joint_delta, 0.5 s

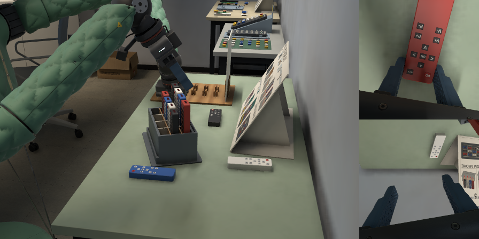R joints 68 52 -42 109 69 -93 27, 826 -321 304, 53 18 -83, -31 95 1, 68. L joints 109 36 -125 110 -91 76 -28, 731 188 16, 4 26 -97, 99 -15 0, 42. Torso joints 567. Base. Camera 937 -1290 617, -11 91 -39, 99 12 0

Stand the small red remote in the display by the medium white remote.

R498501500501500502500500 L551512509571459512687490 T502 B500500500
